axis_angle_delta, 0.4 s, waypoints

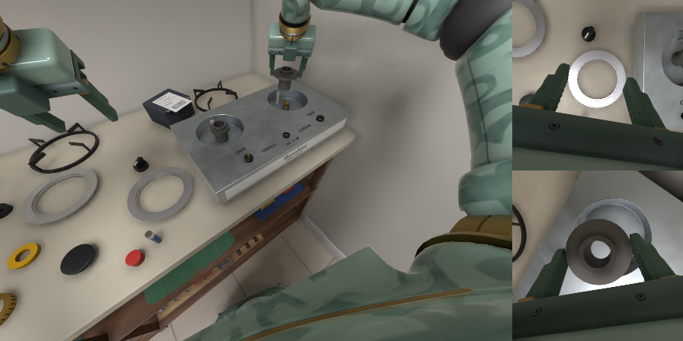R 656 -328 168, 35 -19 -92, -50 -87 -1, 75. L 502 140 234, 40 1 -92, 1 -100 -1, 66. Base. Camera 176 -32 405, 56 -23 -80, -38 -92 0

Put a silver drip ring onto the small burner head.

right position: 0.1 0.4 0.1; rotation: -0.93 0.35 -0.09 0.3; gripper: 6.2
left position: 0.1 0.3 -0.1; rotation: -0.91 0.41 0.04 0.2
base: -0.2 -0.3 -0.5
